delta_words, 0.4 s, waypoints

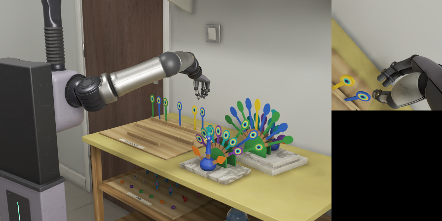R 153 468 1888, 2 100 1, 72 -2 69, 14, tips 12 26 104, 20 52 106, 5 52 105, -8 33 55. Base. Camera 660, 0 27 96, 100 1 0

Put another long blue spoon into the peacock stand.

R right 3 down 2 near 1 tipaway 0 open 1t500499500i500501500m500500500r500500500 B500498500
